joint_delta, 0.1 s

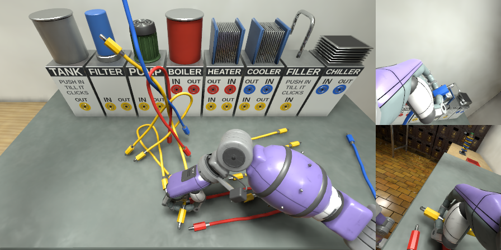R joints 53 32 -54 116 71 -76 -19, 307 13 32, -24 2 -97, 6 100 0, 2, tips 17 35 106, 18 58 107, 7 45 62, -10 43 56. L joints 108 27 -19 92 77 -91 77, 513 73 594, 0 -89 -45, -100 0 0, 3, tips 18 -34 106, 18 -58 108, 6 -45 63, -10 -43 56. Torso joints 470. Base. Head 0 46. Camera 148 0 510, 70 0 -72, 0 -100 0

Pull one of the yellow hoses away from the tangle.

R489531517523507506509498t503518489i504482488m500500500r500500500 L494554523509512469491497t504474483i506526480m500500500r500500500 B500500500
